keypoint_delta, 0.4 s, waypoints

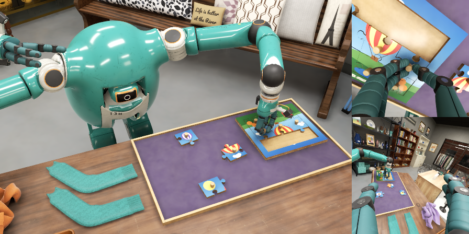R -323 434 753, 98 12 -13, -8 -36 -93, 126, tips 0 -75 146, 12 74 147, -12 74 147. L 298 834 898, 4 100 3, -65 5 -76, 5, tips 0 12 145, 12 -10 147, -12 -10 147. Base. Camera 873, -1 65 76, 100 2 0

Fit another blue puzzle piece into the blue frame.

R500500500500500500500500500 L500500500484502482516499518t500513500i500489500m500488500 B500500500
